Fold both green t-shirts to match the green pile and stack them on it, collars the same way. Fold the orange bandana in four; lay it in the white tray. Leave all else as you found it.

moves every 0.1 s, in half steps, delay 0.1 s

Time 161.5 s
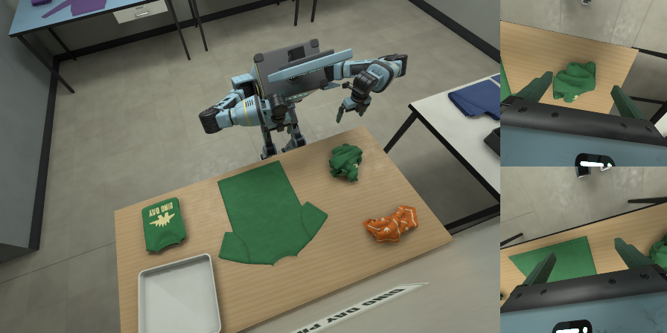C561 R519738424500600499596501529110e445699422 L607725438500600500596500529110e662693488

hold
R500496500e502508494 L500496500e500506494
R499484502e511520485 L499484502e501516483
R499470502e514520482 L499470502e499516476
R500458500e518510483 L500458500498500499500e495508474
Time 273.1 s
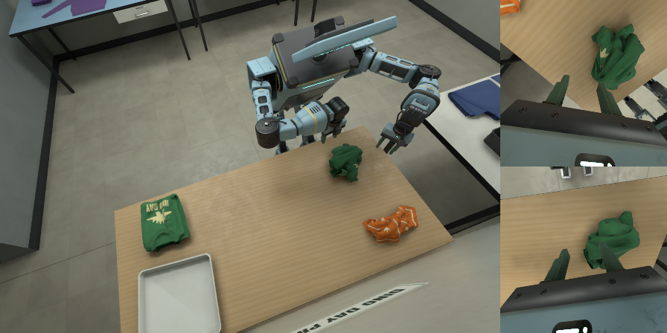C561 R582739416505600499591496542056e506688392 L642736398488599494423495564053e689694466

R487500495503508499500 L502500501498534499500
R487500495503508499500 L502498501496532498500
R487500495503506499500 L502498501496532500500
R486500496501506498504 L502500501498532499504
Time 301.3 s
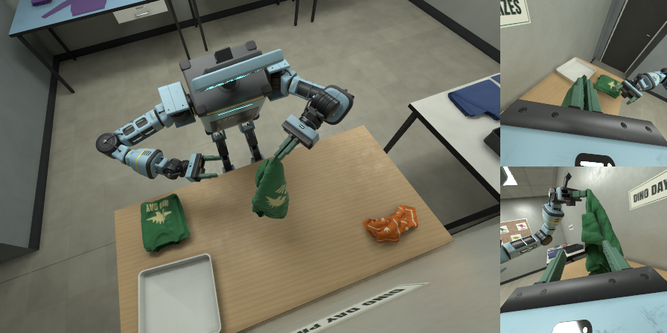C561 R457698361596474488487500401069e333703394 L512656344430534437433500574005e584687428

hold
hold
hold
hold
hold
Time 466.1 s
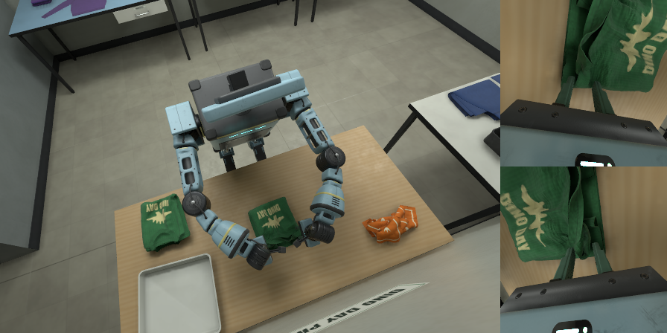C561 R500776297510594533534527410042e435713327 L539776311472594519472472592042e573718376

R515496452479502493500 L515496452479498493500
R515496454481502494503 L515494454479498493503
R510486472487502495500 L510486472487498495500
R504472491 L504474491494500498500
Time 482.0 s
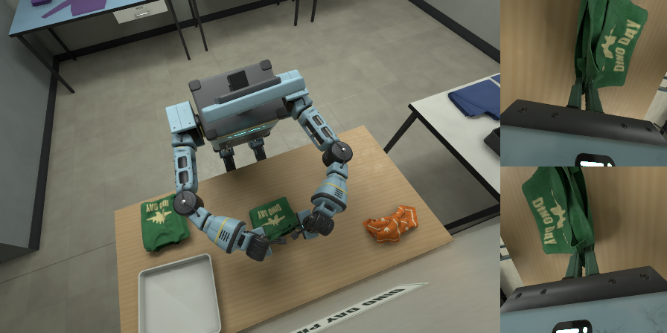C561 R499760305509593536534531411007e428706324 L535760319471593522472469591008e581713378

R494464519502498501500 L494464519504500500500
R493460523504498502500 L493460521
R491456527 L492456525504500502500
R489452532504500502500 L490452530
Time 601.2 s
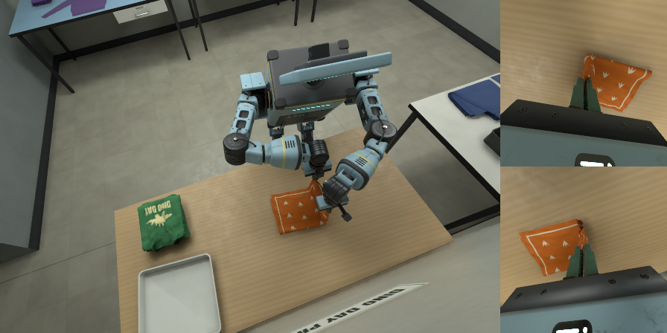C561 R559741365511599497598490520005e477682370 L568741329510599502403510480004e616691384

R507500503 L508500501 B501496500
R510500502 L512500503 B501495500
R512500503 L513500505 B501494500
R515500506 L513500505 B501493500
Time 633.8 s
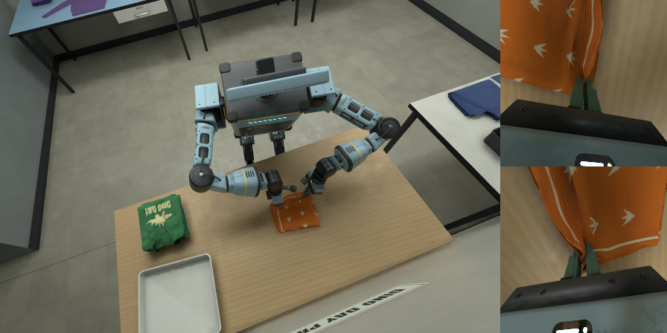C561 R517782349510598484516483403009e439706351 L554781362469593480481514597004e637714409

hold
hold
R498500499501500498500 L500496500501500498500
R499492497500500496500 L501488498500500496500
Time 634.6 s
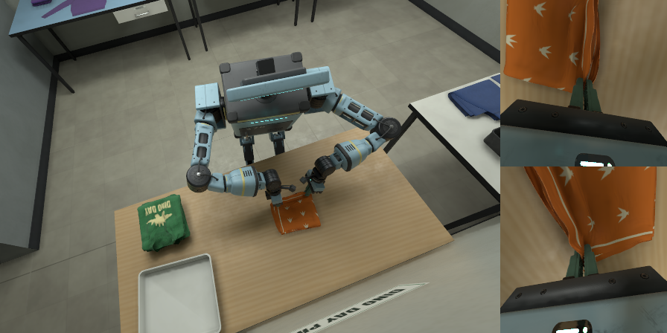C561 R517778348516597481514479403005e435703351 L554776360475594477482518597004e636711407

R501474492498498495500 L503468477494498493500
R502480490498500495490 L504472476494500493500
R501488492 L504480480495500496500
R502494494499500497500 L502486486497500497500
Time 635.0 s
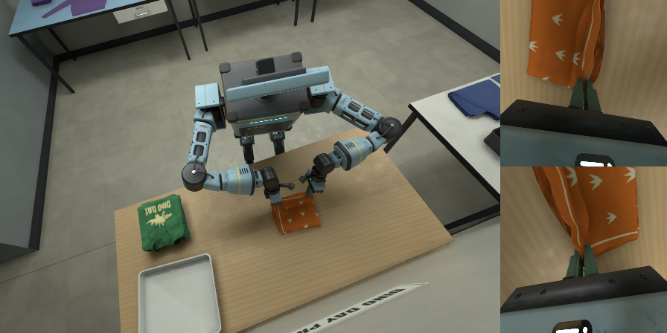C561 R518773346520596480514477404005e432701351 L554769355479594473482523595004e635709404

R502496496 L500492494
hold
hold
hold
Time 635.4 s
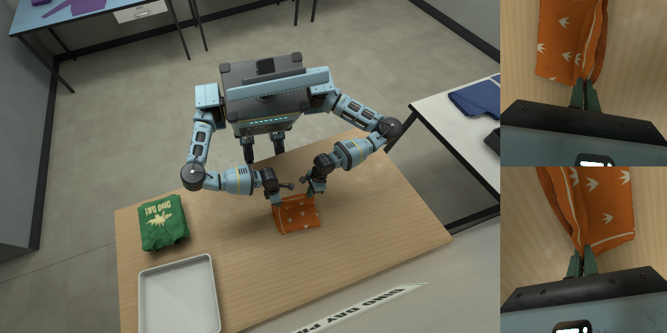C561 R518772345521596479514476404005e432701351 L555768354480594473482524595004e635708404

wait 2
R503496493498500499500 L502492490498498499500
R504490484496500498500 L505484478496498498500
R505486478494500498500 L504480474496500498500
R503486477494500498500 L505480472496500498500
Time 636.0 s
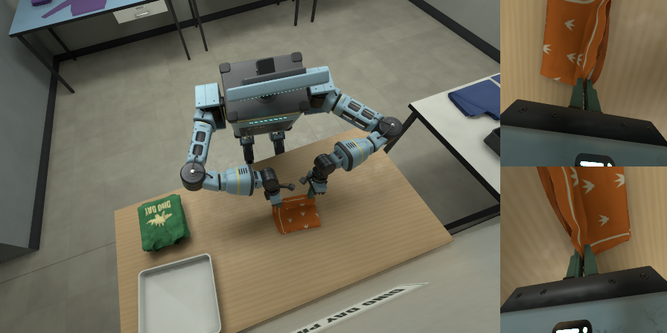C561 R518770342522595477513474404005e432700351 L555765351481594471481526595004e634707403

R504482476494500498500 L504476469494500500500
R505480472494502498500 L505474467492498499500
R505478467492502499500 L506470464493498497500e494480489
R506474466492500499500 L506466459493500497500
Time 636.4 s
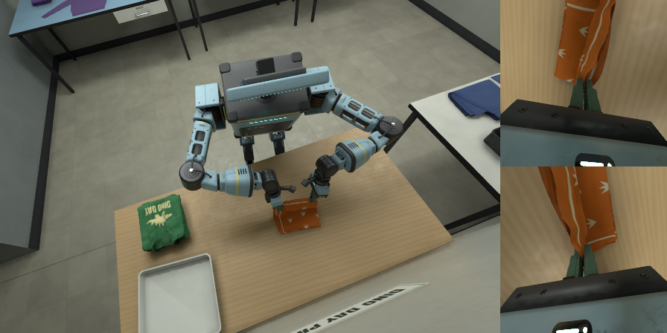C561 R519766336523594473512470405005e432698351 L556759344483592466481531593004e633704401

R508468460493500497500 L508462456493500497500
R509466456491500496500 L509460452493498497500
R510462450491500496500 L509458447490498498500
R510456446491500496500 L508454443490498498500
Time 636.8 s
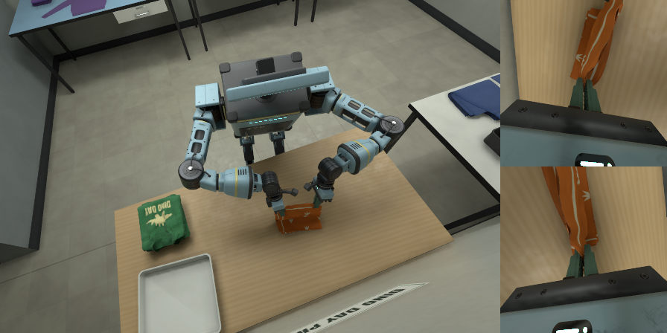C561 R521759327525591467512464407005e432695351 L558750333485591461481536591004e631700398

R510450444491502496500 L510454444491498496500
R510450446490502498500e511472500 L508452445491500496500
R504452454490502498500e504472502 L503452451490500498500
R497452460490502498500e499476502 L498452458490500498500
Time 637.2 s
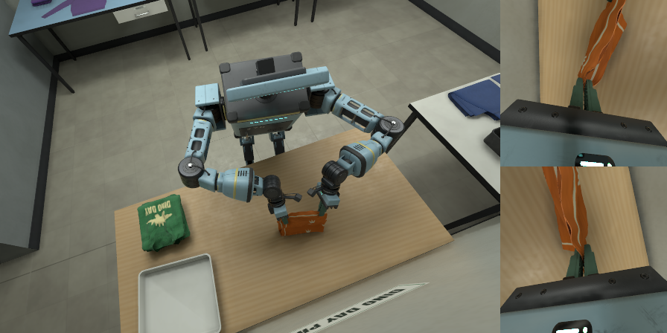C561 R523748315526588461510458410005e434690351 L560740321486588455481543588004e628696394

R489454463490502498500 L490454461490500498500e480474481
R481456466490502498500 L482456465492500499500
R476458469493502497500 L476460469492500499500
R472464473494502498500 L471466471492500499500
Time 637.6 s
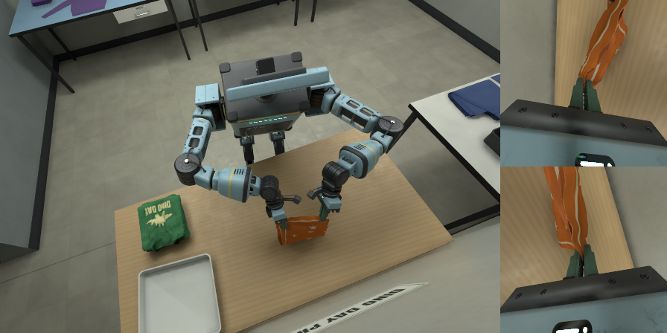C561 R520738308527585455508452413005e431686352 L556730313488585449482548586004e623692390

R469468474494502500500 L470466473494500500500
R471470477494502500500 L471468475494502500500
R471472481494502500500 L472472480494502500500
R472476484494502500500 L472476484
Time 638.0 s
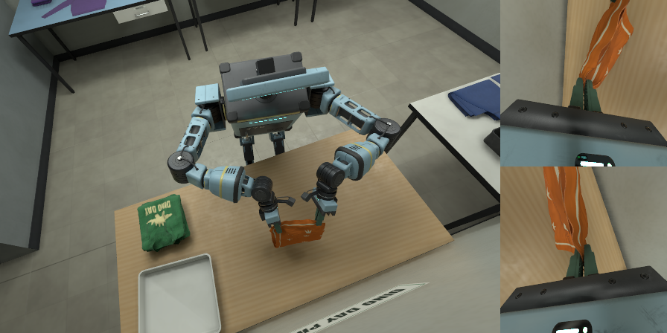C561 R512731302527583451506448415005e426683353 L549723308487583445483552583004e618689385

R473478487 L474478485496500498500
R476480490496502498500 L478480486494500498500
R485488494 L485488494
R494496498
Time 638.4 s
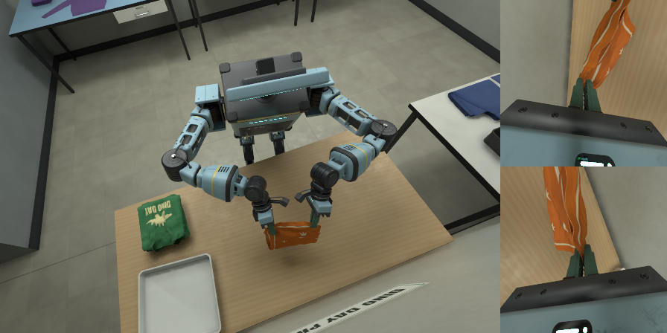C561 R508728301527582449505446416005e421682355 L545719306488582444483554582004e613687382

hold
hold
hold
hold
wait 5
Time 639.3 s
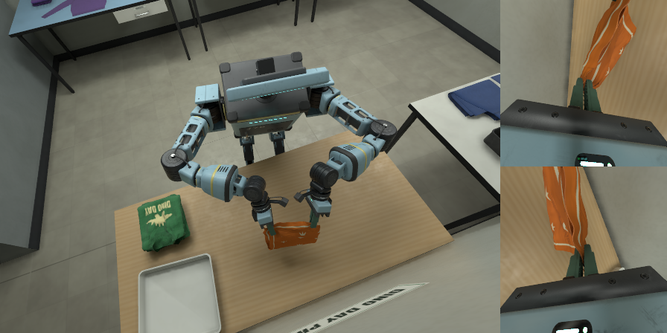C561 R508728301527582449505446416005e421682355 L545720306488582444483554582004e613687382

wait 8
B500498500
B500496500
B501493501
L498500499 B501491501
B501489501
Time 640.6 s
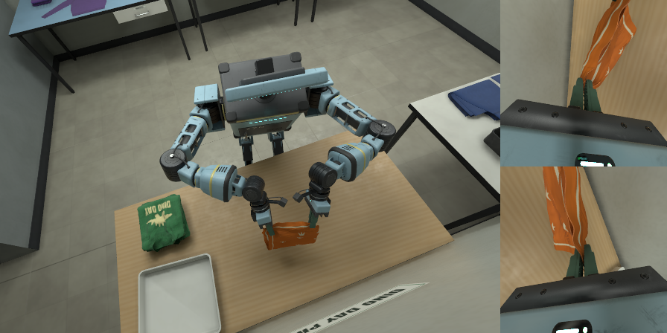C561 R506727300527582449505446416005e419682354 L543719305488582443483554582004e611687382

B501487501
B502485502
B502482502
B502480502
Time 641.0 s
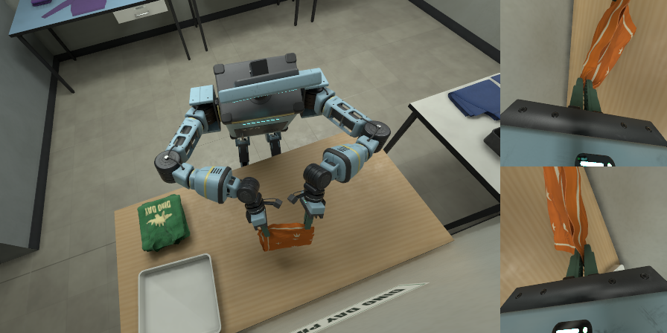C561 R501727299527582449506446416005e413682352 L538719304488582443483554582004e605687381

B502478502
B502477502
B502475502
B503473502
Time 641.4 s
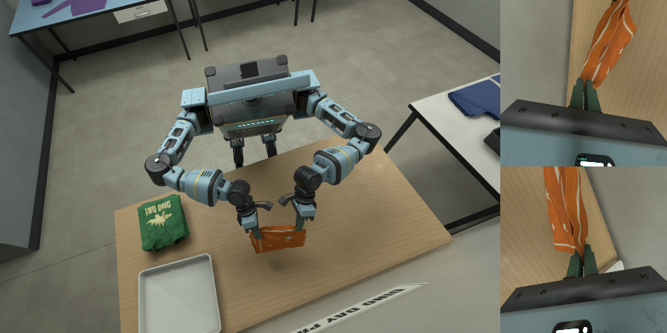C561 R491728296527582449506446416005e404682349 L528720302489582443482554582004e595687379

B503471503
B503470503
B503468503
B503467503
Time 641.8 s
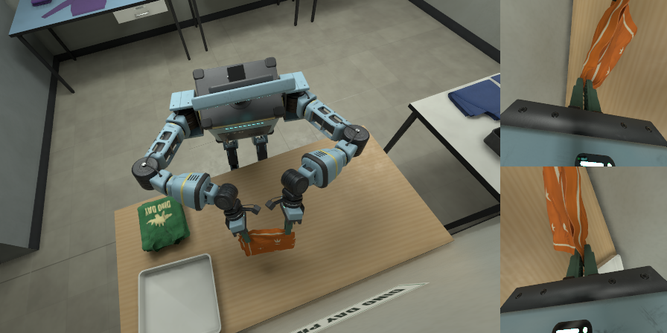C561 R481728293528582450507446416005e392682345 L518720299489582443482554582004e583687377

B503466504
B504465504
B504463503
B504463503
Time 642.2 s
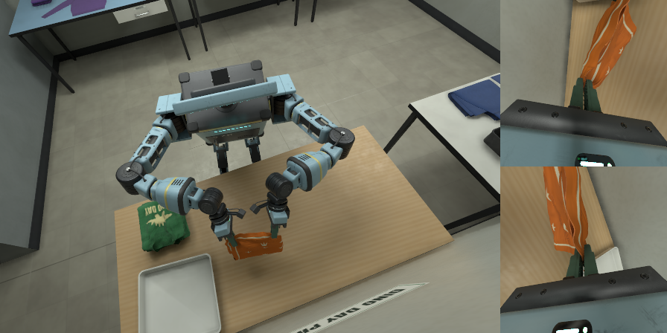C561 R468727290528582450508446416005e378682340 L505719296490582443481554582004e569687374

B504462504
B504461504
B503461504
B503460504
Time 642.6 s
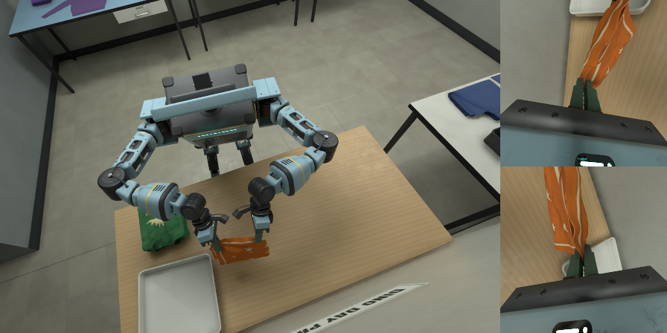C561 R453728285529582450509446416005e363682335 L490720292490582443480554581004e553687371

B504460504
B504460503
B504460503
B504460504
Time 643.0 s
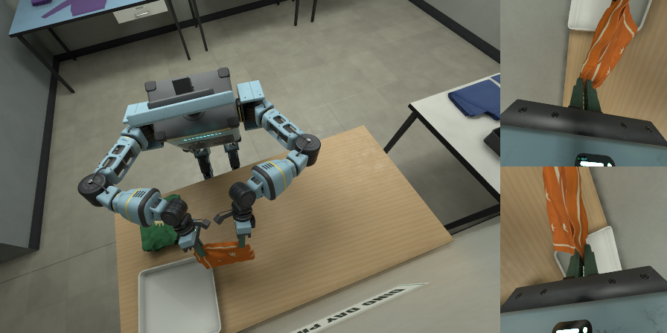C561 R436728280529582451510446416005e347682329 L473720287491582443479554581004e537687367

B504461504
B504461504
B504461504
B504462504
